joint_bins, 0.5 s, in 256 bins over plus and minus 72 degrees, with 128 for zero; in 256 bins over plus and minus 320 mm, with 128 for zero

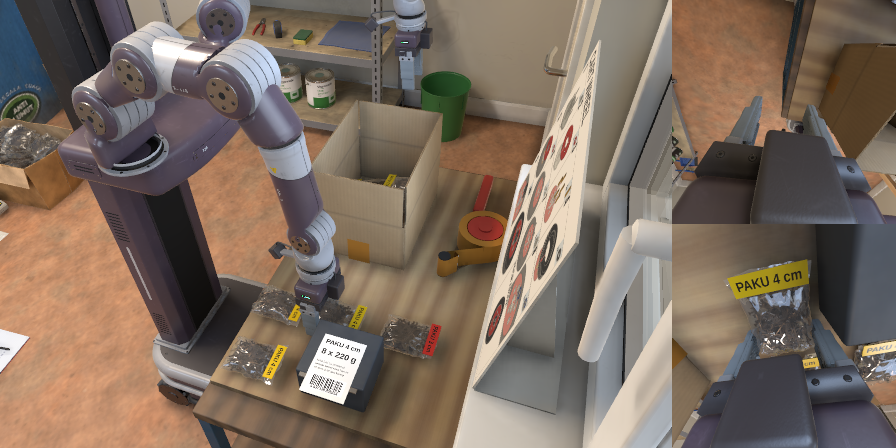R joints 7 51 25 93 2 11 -7, 434 -231 32, 1 1 -100, -3 -100 -1, 74. L joints 22 17 35 87 3 38 -24, 445 339 232, 7 0 -100, 0 -100 0, 60. Torso joints 748. Base. Camera 743 -815 896, -30 66 -69, 93 36 -6

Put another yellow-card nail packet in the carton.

122 93 119 147 126 153 136 180 128 128 128 128 128 128 128 161 128 128 128 128
